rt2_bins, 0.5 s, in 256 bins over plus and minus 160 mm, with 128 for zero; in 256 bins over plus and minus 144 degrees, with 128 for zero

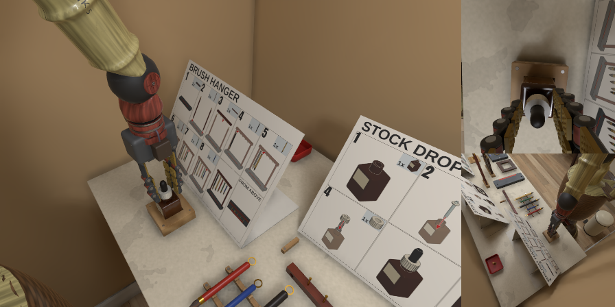R 417 222 105, 0 0 -100, 97 23 0, 37. Base. Camera 345 -218 598, 36 64 -68, 86 -51 -2

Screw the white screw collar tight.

0 127 128 128 128 128 181 183 128 128 128
